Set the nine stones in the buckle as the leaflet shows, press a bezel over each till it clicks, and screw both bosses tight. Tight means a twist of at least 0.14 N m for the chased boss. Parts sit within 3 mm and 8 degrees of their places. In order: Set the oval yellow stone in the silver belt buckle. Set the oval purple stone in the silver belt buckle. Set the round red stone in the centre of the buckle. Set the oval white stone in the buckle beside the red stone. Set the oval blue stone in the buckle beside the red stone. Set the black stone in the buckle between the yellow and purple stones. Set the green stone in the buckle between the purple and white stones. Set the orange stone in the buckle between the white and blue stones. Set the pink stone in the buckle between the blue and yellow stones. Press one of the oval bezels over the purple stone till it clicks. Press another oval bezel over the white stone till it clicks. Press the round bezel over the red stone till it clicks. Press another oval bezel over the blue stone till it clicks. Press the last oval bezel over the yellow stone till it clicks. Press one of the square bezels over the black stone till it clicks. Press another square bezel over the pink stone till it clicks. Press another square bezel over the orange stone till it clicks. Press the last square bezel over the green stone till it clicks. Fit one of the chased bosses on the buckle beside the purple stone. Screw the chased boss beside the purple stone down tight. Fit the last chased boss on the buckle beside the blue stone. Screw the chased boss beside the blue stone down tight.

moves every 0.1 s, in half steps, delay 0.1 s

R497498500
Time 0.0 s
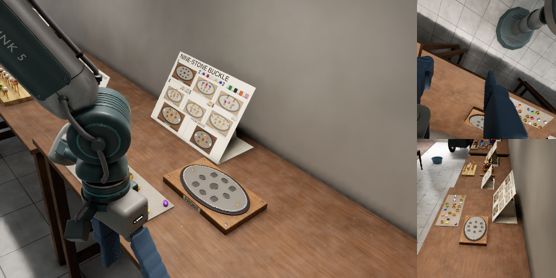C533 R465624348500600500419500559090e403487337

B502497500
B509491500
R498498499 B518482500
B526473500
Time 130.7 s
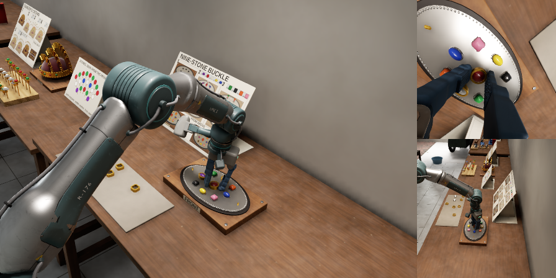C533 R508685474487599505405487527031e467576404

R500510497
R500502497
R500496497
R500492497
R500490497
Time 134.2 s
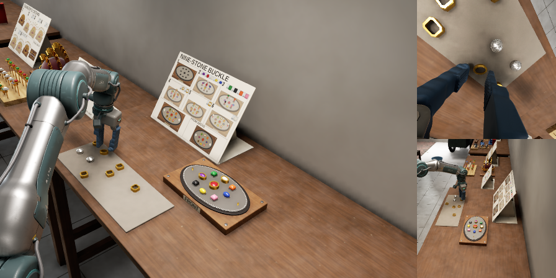C533 R412687523486599505406485531035e420591429

R500500497
R495508494500502500500
R489516492
R489524492
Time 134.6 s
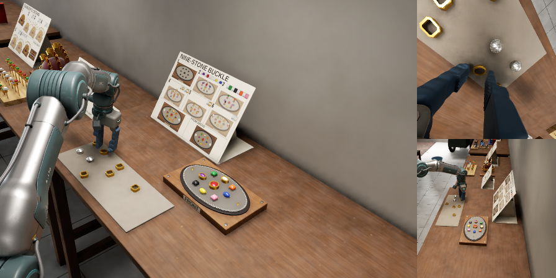C533 R411688522486599505406485532035e419592429

R495524494
R501516496
R501504498502500501480
hold
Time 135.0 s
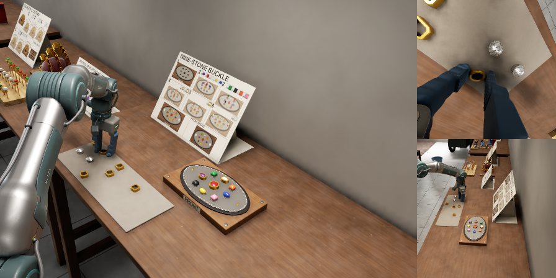C533 R410692522486599505407485532035e419593430

hold
R500502497499500502500
hold
hold
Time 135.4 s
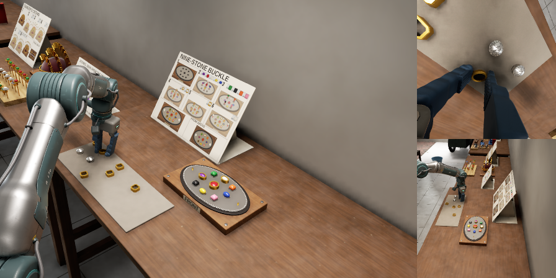C533 R410692522486599505407485532029e419593430

R500496497
R501480496
R507458493500502500500
R537438480501508498500
R568434463500514500500
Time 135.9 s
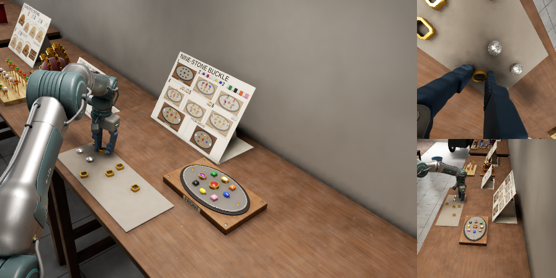C533 R411689522486599505407485533028e419591429

R598442449500518500500
R611456441500522500500
R616470438500524500500
R616476438498524499500
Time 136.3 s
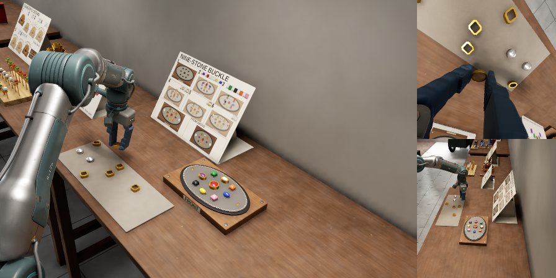C533 R429678513486599508412484544028e428577420

R617482439498524499500
R617484439498524499500
R619488437498524499500
R619490437498524499500
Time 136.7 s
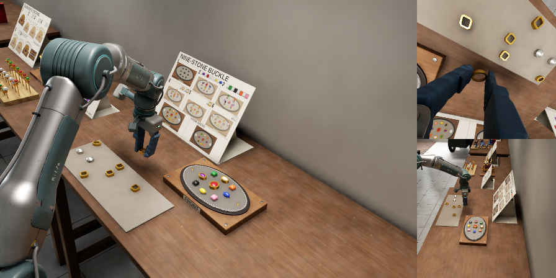C533 R453674500487599510421484559028e439568411

R619494437498524499500
R619496437500524500500
R619500437501524498500
R619500437500524497500
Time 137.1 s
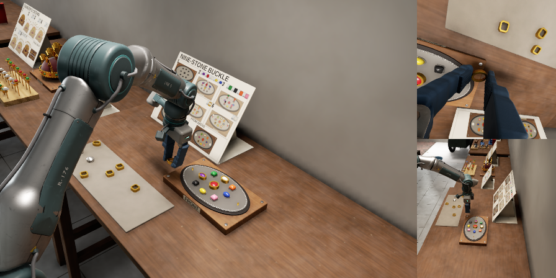C533 R478674487489599512433484572028e450565404

R619504437498524499500
R617508439498524499500
R611514441500524497500
R597518447500520497500
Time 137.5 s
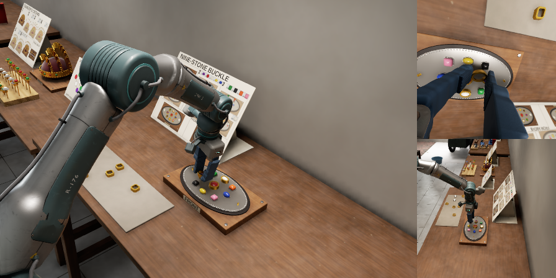C533 R500675476491599513445484582028e461565398

R570522461500514500500
R543522477500510500500
R519514491
R503504495
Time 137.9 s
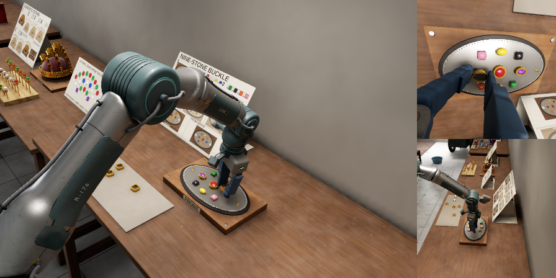C533 R519680466492599514456484588028e469568395

hold
hold
hold
hold
R500504500500500497500
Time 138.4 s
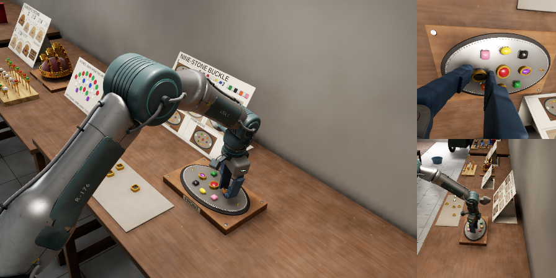C533 R520680466493599514457484589028e470569395

R500510500
R500516500
R498518499
R498514499
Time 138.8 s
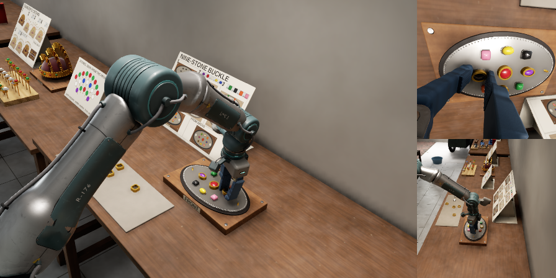C533 R520683466494599514457485589028e470570396

R498506499
R498500499
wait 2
R498504499
R498512499
R498516499
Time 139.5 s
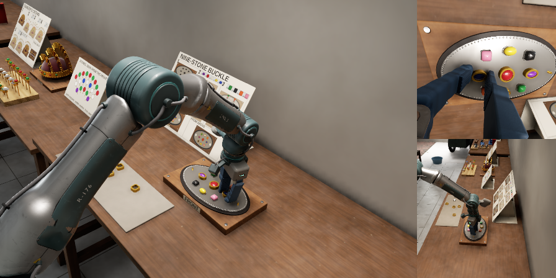C533 R520685466494599514457485589028e471571396

R498520499
R498520499502500501500
R498518499
R498512499
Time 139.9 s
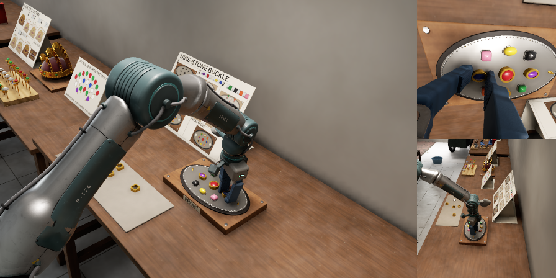C533 R520685466495599514457485589028e471571397

R498504499
R498498499
R498492499
hold
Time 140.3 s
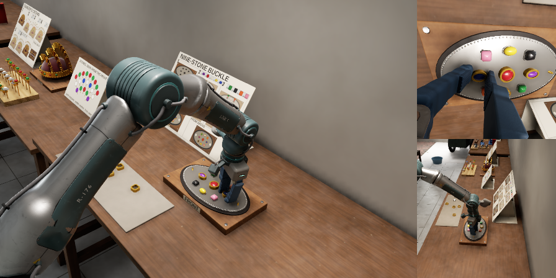C533 R520685466494599514457485589028e471571396

hold
R498494499
R498496499501500498510
R498498499501500498505
hold
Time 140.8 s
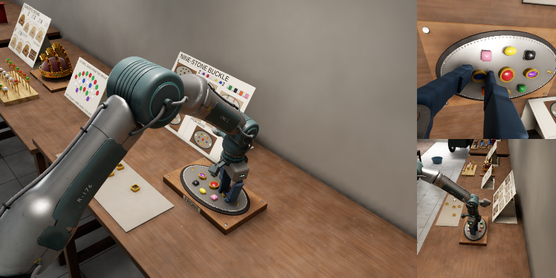C533 R520685466494599514457485589028e471571396

hold
R498496499
R496480499
R487464505
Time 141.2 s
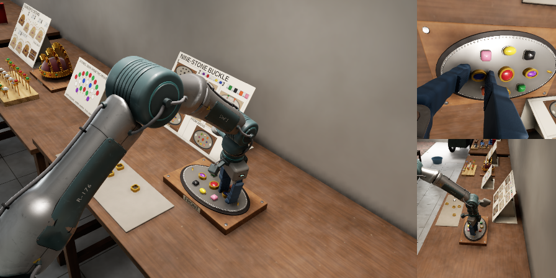C533 R520685466495599515457485589034e470570396

R457458523500504500500
R424462544500508500500
R399472558502512501500
R391480563502514501494
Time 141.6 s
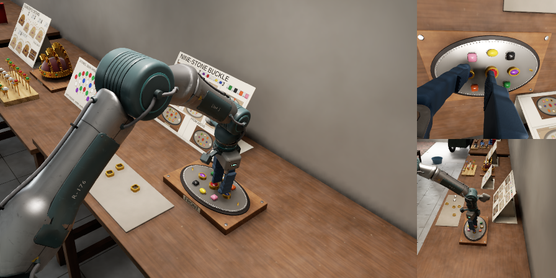C533 R512678471495599515460484590034e465566396

R390486564502512501500
R389488566502512501500
R389490566503512502500
R387494565503512502500
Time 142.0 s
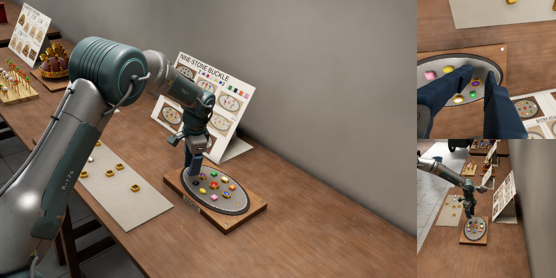C533 R489675485496599516469483593028e453564402

R389496563503512502500
R390498564503514500500
R390498564503514500500
R390502564503512502500
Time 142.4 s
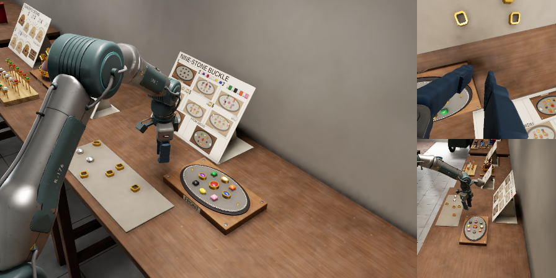C533 R466674499497598518478482596028e442565408

R391502563503512502500
R391504563503512502500
R390506564504512501500
R390510564504512501500
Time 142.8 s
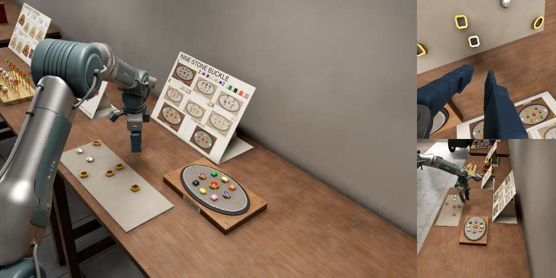C533 R443675513498598519487481597028e431571416

R391514563504512501500
R393518561504512501500
R401524557503512500500
R412528550503510500500
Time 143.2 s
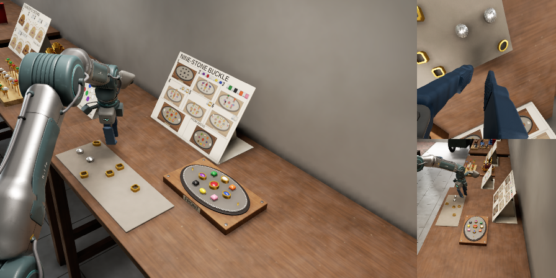C533 R420679527500598521496479598028e419582424

R438532535502506501500
R464530519503504502500
R488516506
R497502500
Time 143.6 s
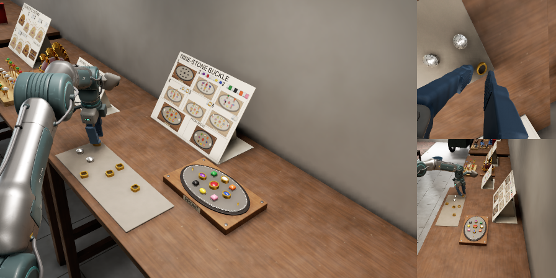C533 R407685535501598521501479598028e412594430

hold
hold
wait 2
R502496494
hold
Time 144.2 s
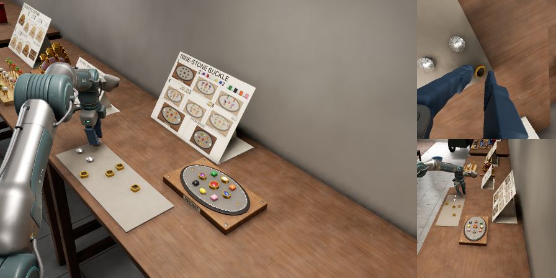C533 R406687536501597522502478597028e412595430

R503494495
hold
hold
hold
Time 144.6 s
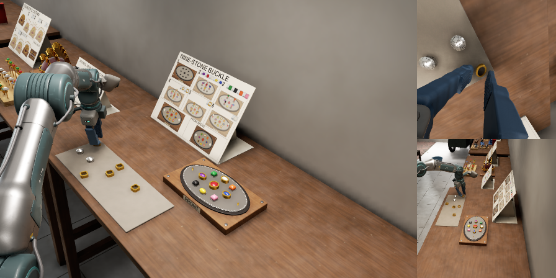C533 R406686535501597523502477597028e412594430

R493508503
R490520507
R491528506
R497524500
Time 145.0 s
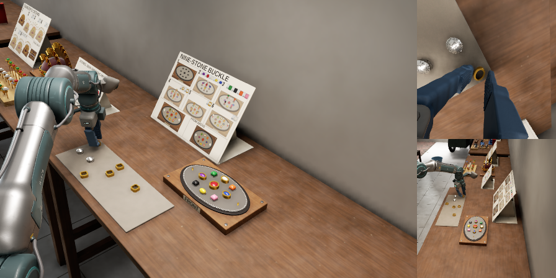C533 R405690537501597522502478597028e411597431

R500512497
R501504496500500500484
hold
R501502498
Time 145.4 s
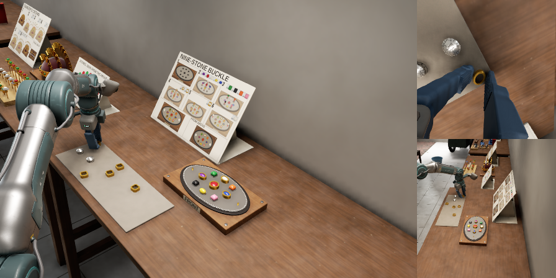C533 R405692537501598522502478598024e411599432

hold
R501496498
R502480497
R507458493
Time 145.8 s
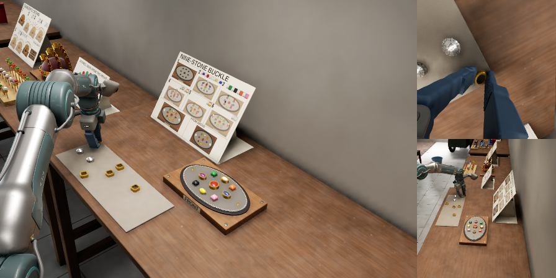C533 R405692537501598522502478598021e411600432

R533438474502506501500
R563434454500512500500
R589442438500518500500
R600456429498520499500
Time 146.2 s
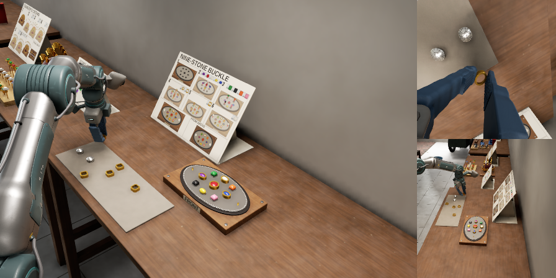C533 R411682533502597523506477597021e414588427

R607470426498520499500
R608476425498520499500
R609482423498522499500
R609484423498522499500
